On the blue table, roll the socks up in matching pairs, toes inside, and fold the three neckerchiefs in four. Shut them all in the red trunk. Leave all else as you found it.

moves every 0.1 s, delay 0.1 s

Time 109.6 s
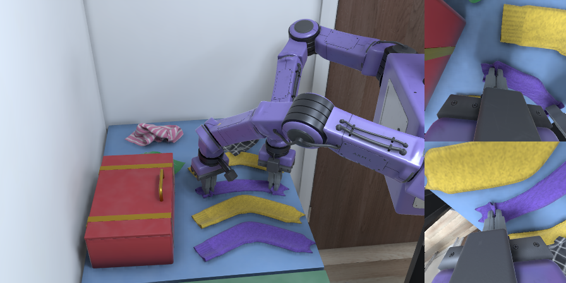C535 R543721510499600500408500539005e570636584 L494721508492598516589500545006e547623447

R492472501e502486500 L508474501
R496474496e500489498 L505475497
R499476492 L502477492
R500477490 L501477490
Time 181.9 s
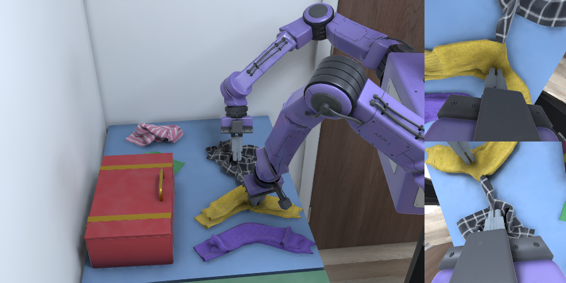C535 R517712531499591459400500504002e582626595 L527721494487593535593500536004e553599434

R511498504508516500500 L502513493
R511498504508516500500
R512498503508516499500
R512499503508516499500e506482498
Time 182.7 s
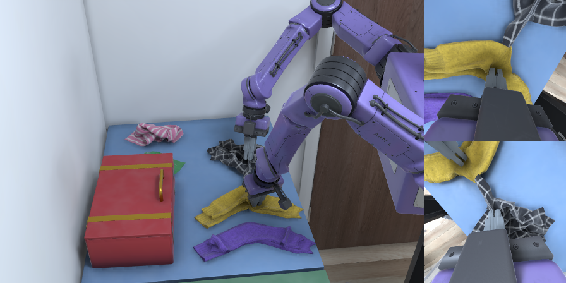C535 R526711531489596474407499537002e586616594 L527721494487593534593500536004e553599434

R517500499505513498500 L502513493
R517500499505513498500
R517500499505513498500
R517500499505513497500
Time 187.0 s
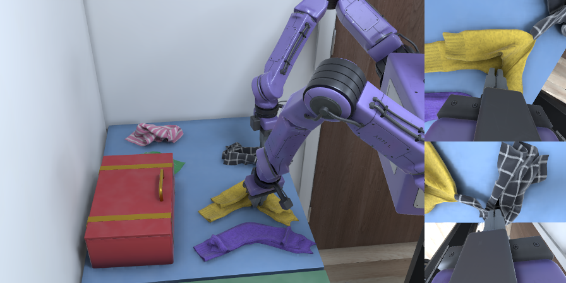C535 R539710540502600500471501596003e584600583 L528721493488593535593499536006e553599433

R489504494501481501500
R488504492501478501500
R488505490500478501500
R488505490500477502500e491510500
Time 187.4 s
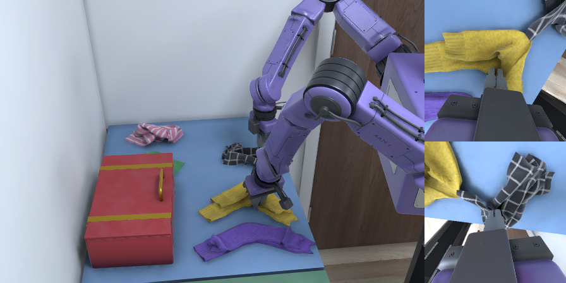C535 R536711537501600500452501587002e582602582 L528721493488593534593499536005e553599433

R488505489500477502500e491511501
R488505488500477502500
R487505487499477502500
R488505486499477502500
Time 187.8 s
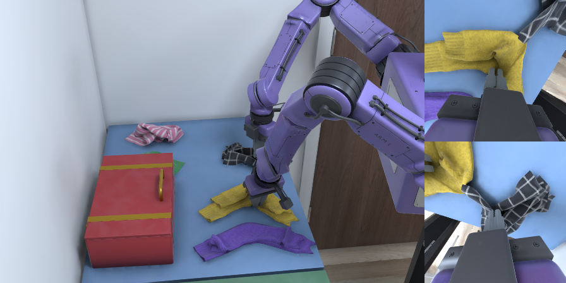C535 R533712534499600499434500575002e579605582 L528721493488593534593499536005e553599433

R488505486499477502500
R488505486499478502500
R491504489499484501500
R494503493
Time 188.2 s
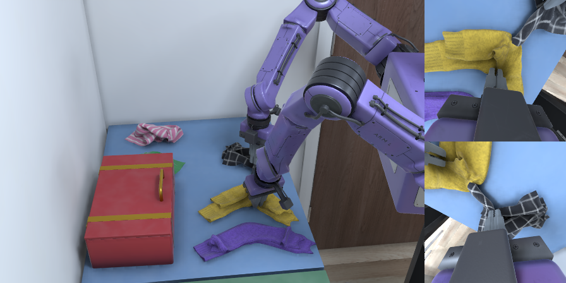C535 R530713529497600497416499555002e576608581 L528721493488593534593499536005e553599433

R496502497499496500500
hold
hold
L499511496
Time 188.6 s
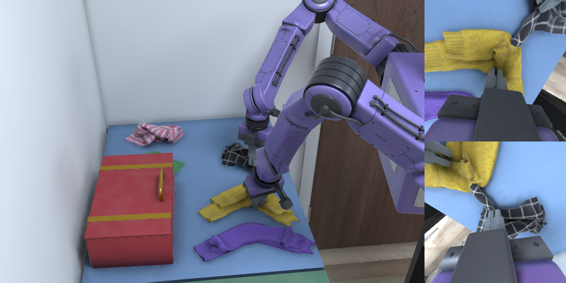C535 R529714529497600496415499552002e575609581 L528721493488593533593499536005e553599433

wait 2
R497499496499497500515 L499507496498500500507
R497498493498493500533 L500504496498500500515
R496496490497490501500 L500500496
R497494489497489501500 L500496497
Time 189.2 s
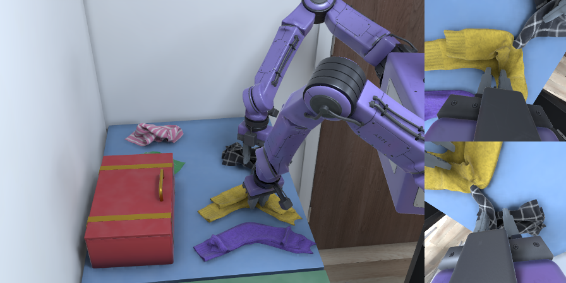C535 R528713527497600494412500547035e575610581 L528721492488594533593499536020e553599433

R500489490 L493490487497499500500
R504483491 L484485476495498499500
R506478491 L478482467494497498500
R507476490500499500500 L475481462493497497500
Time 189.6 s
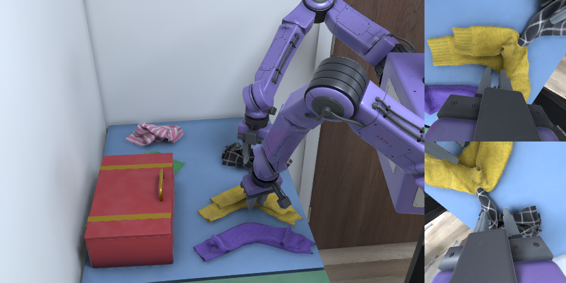C535 R529709524496600492409500541035e577608582 L524717486488595528593500538020e553597426

R508476491e508489501 L475481461493497496500
R508476491e508490501 L475480462492496496500
R507476492 L475481462492496496500
R508476491 L475480462492496497500
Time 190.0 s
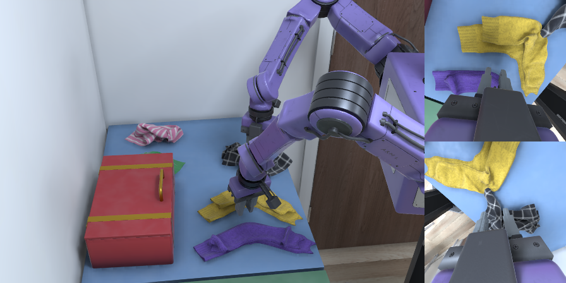C535 R531701521496600492409500541035e579604582 L516711474491598520591500541020e552597414

R507475492 L475480461492496497500
R508476491 L475480461493496497500
R508476492 L476481461493496496500
R507477492 L476482463493497496500
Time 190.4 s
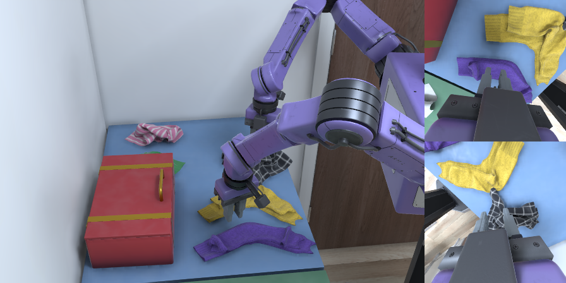C535 R534693518496600492409500541035e582600581 L508705462494599512589500545020e553596406

R505483494 L483487473
L490492485496499499500
hold
hold
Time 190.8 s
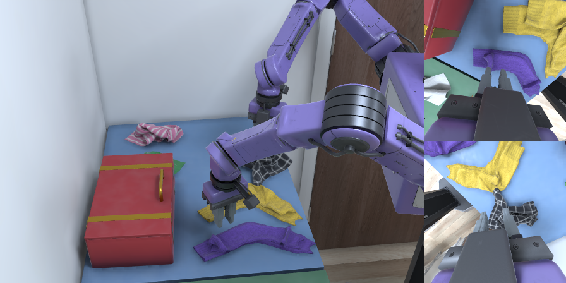C535 R535689517496600492409500541035e584598581 L504701455496600507589500547020e554596404

hold
hold
hold
hold
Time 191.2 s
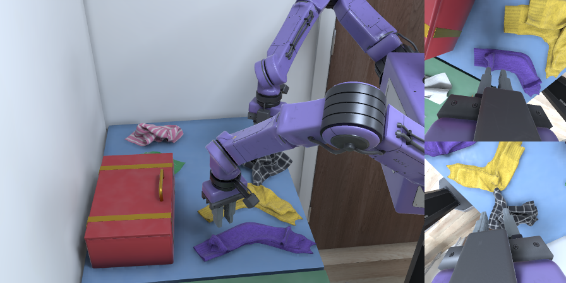C535 R535689517497600492409500540035e584598581 L504701455496600507588500547020e554596404

R501500500
hold
R502499500
R501499500
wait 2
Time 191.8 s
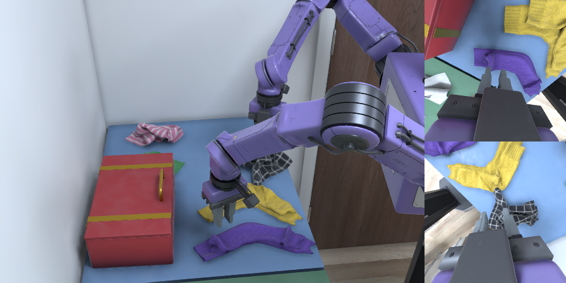C535 R535688517497600492409500541035e584598581 L504701455496600507588500547020e554596404

R503506486501500499497e490501490 L500502500e498504496
R505512471501500499495 L499503499e497505496
R507517458502500499500 L498505499e497505498
R507518452502500499500 L497505498500500500503
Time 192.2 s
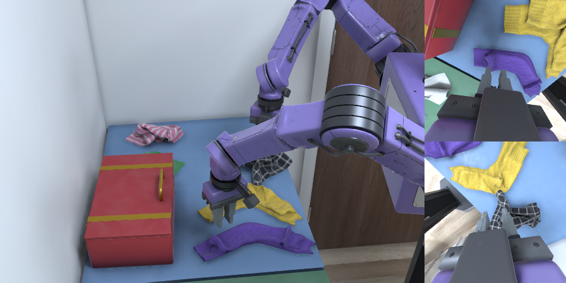C535 R537691510498600493409500541030e580597575 L504702455496600507588500547020e553597403

R508518451502499499500 L498505498
R509518452502499499496 L498505499
R509518452502499499500 L498505500500500499500
R509518452e478505453 L498505499
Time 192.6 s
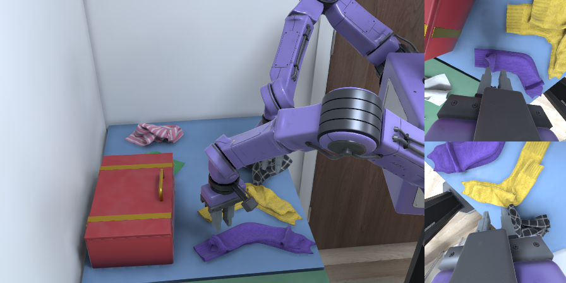C535 R539697495499600496408500540026e571597560 L503703454496600507588500547020e552598404

R508518452502500500500e480508453 L498505499
R508518452502500499496 L498505499
R509518452502499499500 L498505499
R509518453502499499500 L498506499
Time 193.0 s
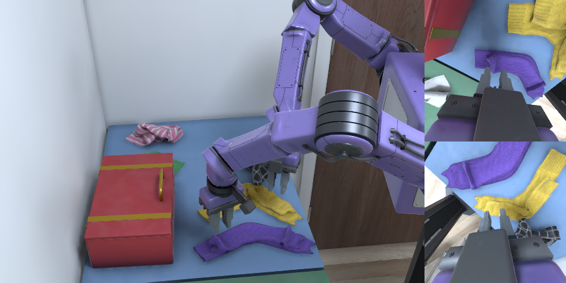C535 R542703480500600499408500540022e565600545 L502705454497600507588499547023e551599404

R507520455 L499511499
R506521457e491518459 L499516500
R505523459e492521462 L500520500
R504524463e493523465 L500524500
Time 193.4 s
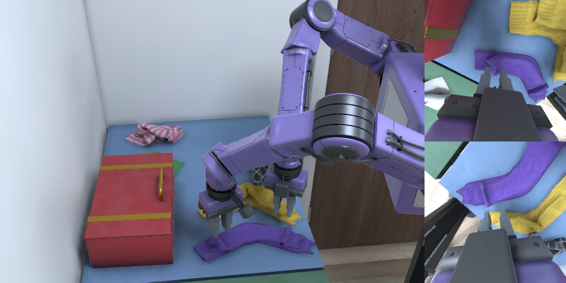C535 R544709465501600501408500539022e562605531 L502709454497600507588499547023e550601405

R503530474 L500529500
R502533485 L500533500
R501527494 L500526500
hold
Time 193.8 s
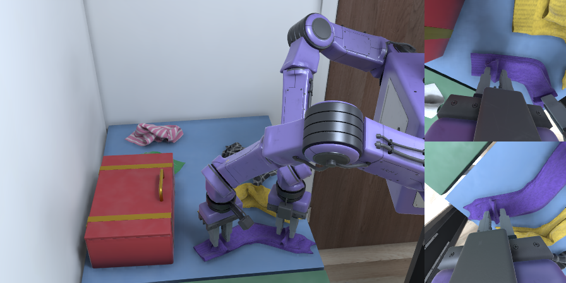C535 R545719459501600501408500539022e560612523 L502719454497600507588499547023e547606407

hold
R500501500 L501501500
hold
hold
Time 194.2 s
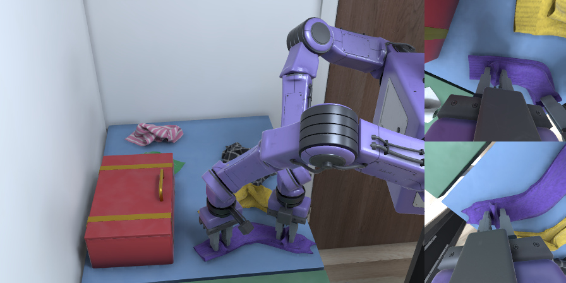C535 R545720459500600500408500539022e560613522 L502720454497600507588499547023e546607408

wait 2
R500501500 L500501500
hold
L500502500
R500501500
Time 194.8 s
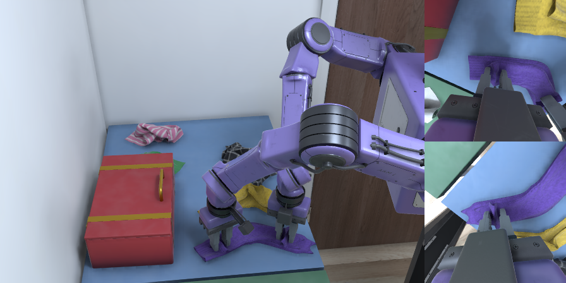C535 R544721459500600500408500539022e560613522 L502720454497600507588499547023e546607408

R500501501
R501501500500500500506 L499501500500500500507
R503501499 L498502499
R505501498500500500507 L496501498500500500511
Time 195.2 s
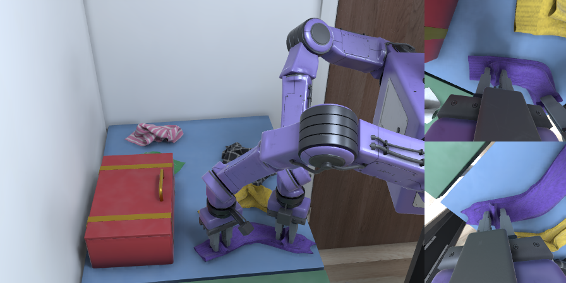C535 R545721459500600500408500539028e560613522 L502721454497600507588499547030e546607408

R506500498 L495501498
R506500497500500500506 L495500497500500500507
R506500497 L495500498
R507500497500500500507 L495501497500500500506
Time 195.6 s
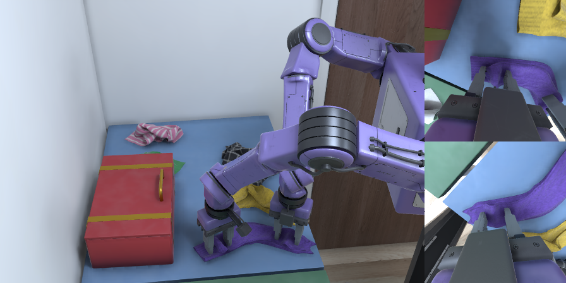C535 R546721458500600500408500539041e560612521 L500721453497600507588499547043e546608407

R507500498 L495501498
R506500498 L495501498
hold
hold
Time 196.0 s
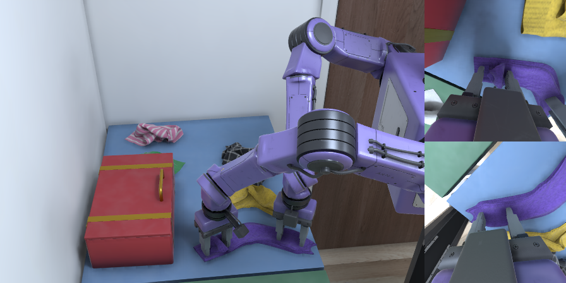C535 R548721457500600500408500539048e561612520 L499721452497600507588499547049e545609407

hold
hold
L503488501499500500491
L507477502499499501477
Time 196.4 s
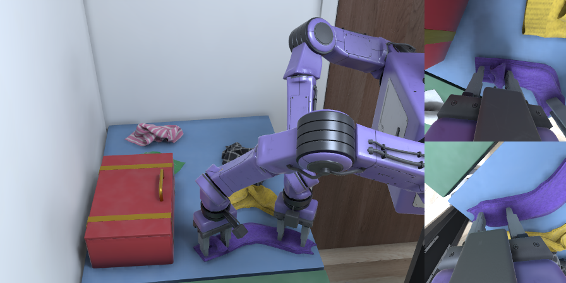C535 R548721457500600500408500539048e561612520 L499721452497600507588499547040e545609407

L509478504
L511488505
L508504504
L504514502
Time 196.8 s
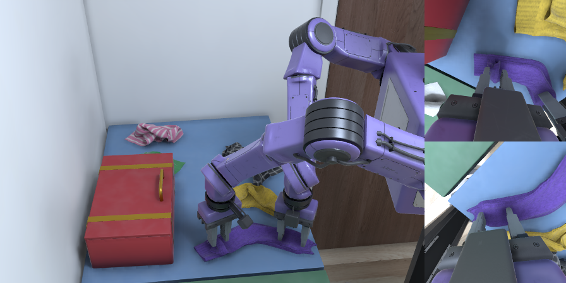C535 R549721457500600500408500539048e561612520 L502716454496600506588501548026e548604408

L501514501
L500509500
hold
hold
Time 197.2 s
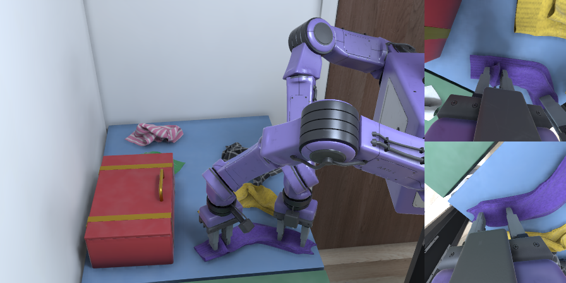C535 R548721457500600500408500539048e561612520 L502719454496600506588500548026e547606409

L501500500
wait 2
L500500500
L500502500
L500505500
L500507500
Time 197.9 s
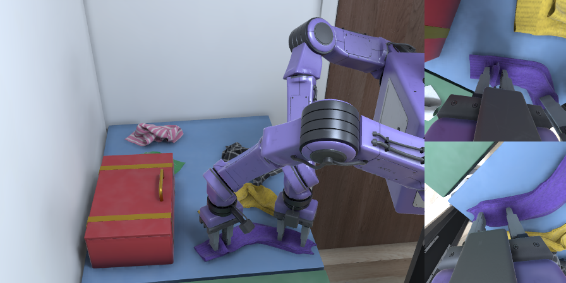C535 R548721457500600500408500539048e561612520 L502720454496600506588501548026e547606409

L500507500
L500507500
L500506500
L500500500
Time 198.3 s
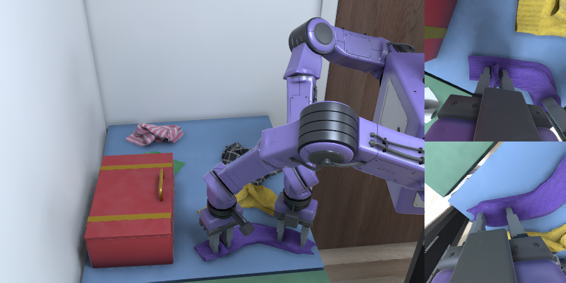C535 R548721457500600500408500539048e561612520 L502722454496600506588501548026e546607409

hold
hold
hold
hold
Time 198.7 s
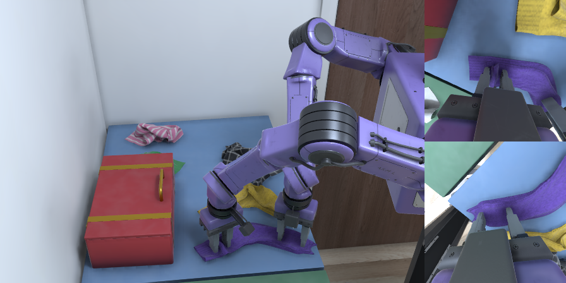C535 R548721457500600500408500539048e561612520 L502721454496600506588501547026e546607409

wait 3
L500501501
hold
L500502501500500500507
L499502500
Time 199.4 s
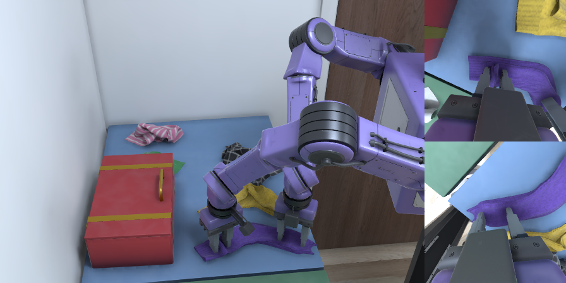C535 R548721457500600500408500539048e561612520 L502721454496600506588501548032e546607409

L497502498500500500508
L495501497
L494501497500500499507
L494502497
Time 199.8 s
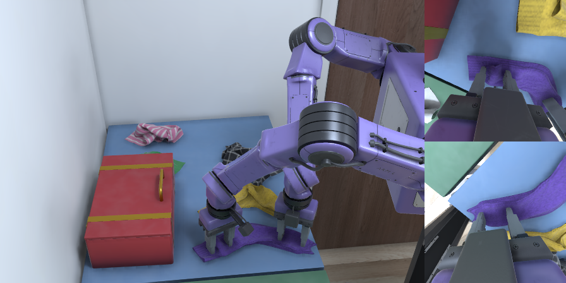C535 R549721457500600500408500539048e561612520 L501722453496600506588500547047e546607409

L494502497500500500507
L494502497
L494501497
L495501497
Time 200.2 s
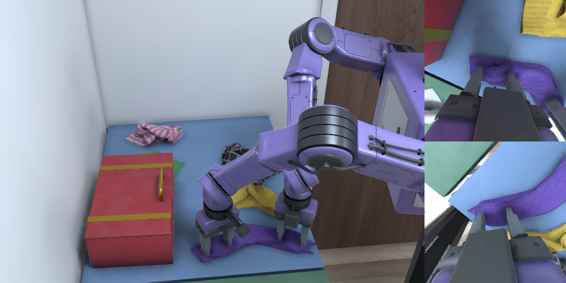C535 R549721457500600500408500539048e561612520 L499722453496600506588500547054e546609408

hold
hold
hold
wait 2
L499492500500500500497
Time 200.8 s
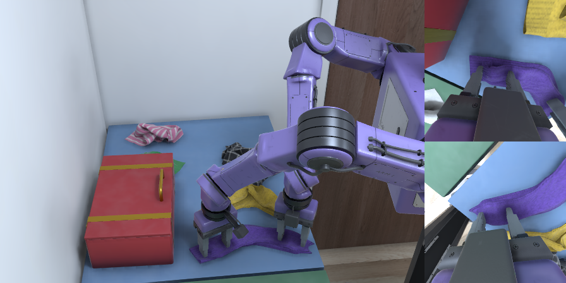C535 R548721457500600500408500539048e561612520 L498722452496600506588500547054e545609408

L499482500
L500473500500501500497
L501471500
L500478500
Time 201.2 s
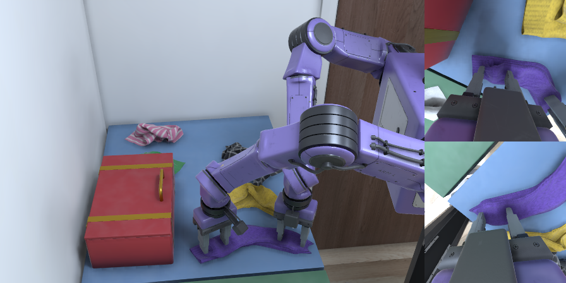C535 R548721457500600500408500539048e561612520 L498716452496600506588500547048e548605407

L500488500500500499500
hold
hold
L500499500500500500503
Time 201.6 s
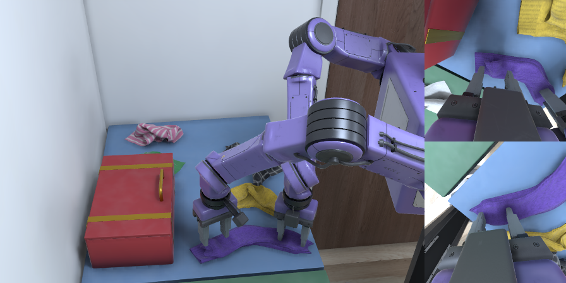C535 R548721457500600500408500539048e561612520 L498712452497600506588500547048e548604406

hold
hold
hold
hold
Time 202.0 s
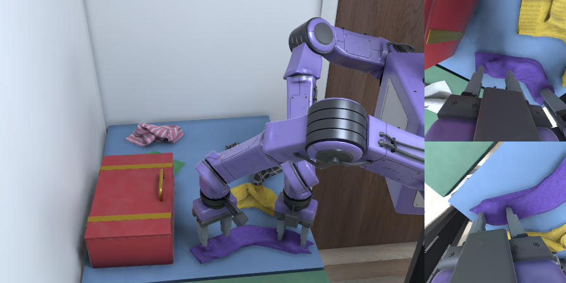C535 R548721457500600500408500539048e561612520 L498712452497600506588500547051e548603406

hold
R500501500
hold
R500502500
R500502500
R500503500
R502503501
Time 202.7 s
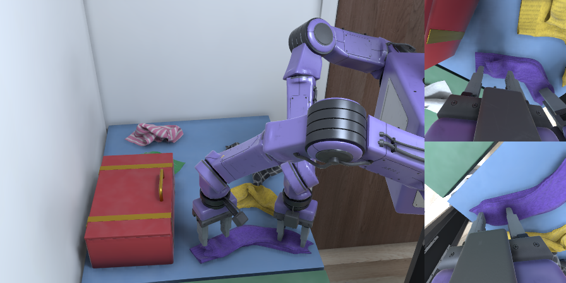C535 R548722457500600500408500539048e561612520 L498712452497600506588500547051e548603406

R505502501
R508501502
R511501502
R512501502
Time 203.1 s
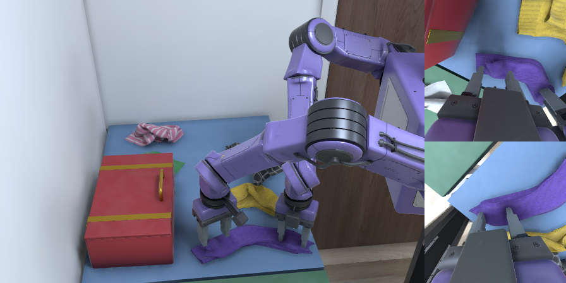C535 R550722457500600500408500539048e561611519 L498712452497600506588500547051e548603406

R512502502
R512502502
R512501502
R512501503
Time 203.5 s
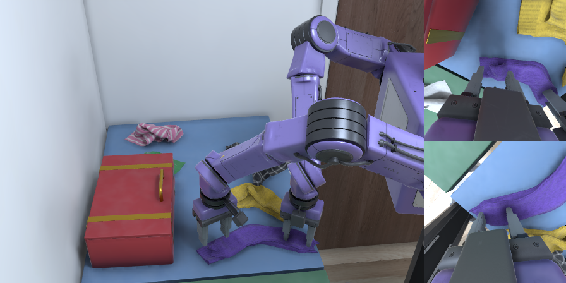C535 R553722458500600500408500539048e562609519 L498712452497600506588500547051e548603406

R512502503
R510502502
hold
hold
